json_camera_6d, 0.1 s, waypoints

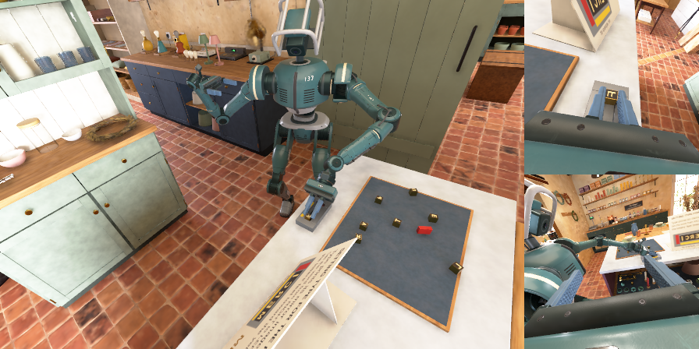R -166 -406 1102, 86 31 -41, -51 62 -60, 110. L 173 143 860, -47 87 -16, -78 -32 54, 21. Base. Camera 1516, -11 -76 -64
{"right": {"position": [-0.166, -0.406, 1.102], "rotation": [-0.068, -0.721, -0.690, -0.514, 0.618, -0.595], "gripper": 0.110}, "left": {"position": [0.173, 0.143, 0.860], "rotation": [-0.417, -0.376, -0.828, -0.780, -0.320, 0.538], "gripper": 0.021}, "base": [0.000, 0.000, 0.000]}

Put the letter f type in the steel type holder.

{"right": {"position": [-0.166, -0.406, 1.102], "rotation": [-0.068, -0.721, -0.690, -0.513, 0.618, -0.595], "gripper": 0.110}, "left": {"position": [0.172, 0.144, 0.859], "rotation": [-0.416, -0.377, -0.828, -0.780, -0.320, 0.538], "gripper": 0.012}, "base": [0.000, 0.000, 0.000]}
